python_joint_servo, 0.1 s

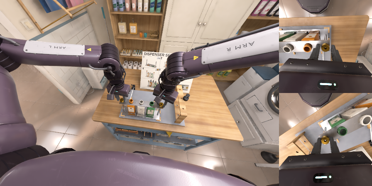R joints 131 17 -133 114 -49 24 -154, 427 -80 1048, 0 0 -100, 42 91 0, 25. L joints 114 41 -114 116 -75 13 157, 425 157 1048, 0 0 -100, 12 99 0, 34. Torso joints 808. Base. Camera 131 11 1511, 61 8 -79, 13 -99 0
right.servo_j([2.287, 0.293, -2.318, 1.996, -0.851, 0.423, -2.680])
right.gripper.move(0.025)
left.servo_j([1.997, 0.708, -1.992, 2.032, -1.304, 0.223, 2.733])
left.gripper.move(0.034)
torso.move(0.808)
base.move(0.000, 0.000, 0.000)

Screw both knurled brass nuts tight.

right.servo_j([2.296, 0.287, -2.330, 1.996, -0.838, 0.430, -2.773])
right.gripper.move(0.019)
left.servo_j([1.987, 0.713, -1.979, 2.029, -1.314, 0.220, 2.824])
left.gripper.move(0.019)
